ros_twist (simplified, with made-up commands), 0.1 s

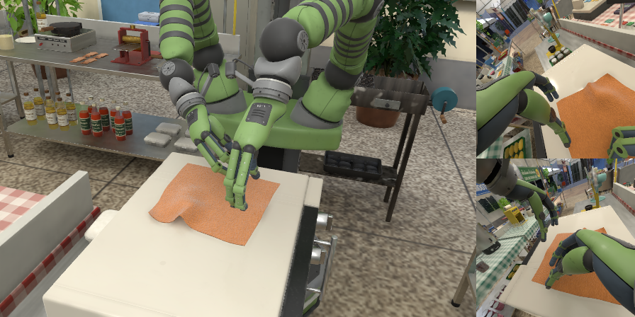R 689 56 311, 0 78 -63, 100 0 -1, 28, tips 15 20 147, 23 62 144, 6 65 144. L 822 100 343, -4 0 -100, -100 8 4, 80, tips 15 6 144, 23 -88 144, 6 -88 144. Camera 1397 217 722, -85 -20 -48, -26 97 5

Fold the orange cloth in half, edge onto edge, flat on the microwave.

right_twist: {linear: {x: 0.070, y: -0.085, z: 0.016}, angular: {x: -0.63, y: -0.01, z: -0.06}}
right_gripper: {position: 0.058}
right_thumb: {thumb_x: 0.000, thumb_y: -0.058, thumb_z: 0.001}
right_index: {index_x: 0.000, index_y: 0.059, index_z: 0.000}
right_middle: {middle_x: 0.009, middle_y: 0.052, middle_z: 0.008}
left_twist: {linear: {x: -0.020, y: 0.000, z: -0.010}, angular: {x: 0.00, y: 0.00, z: -0.03}}
left_gripper: {position: 0.080}
left_thumb: {thumb_x: 0.000, thumb_y: 0.000, thumb_z: 0.000}
left_index: {index_x: 0.000, index_y: 0.000, index_z: 0.000}
left_middle: {middle_x: 0.000, middle_y: 0.000, middle_z: 0.000}
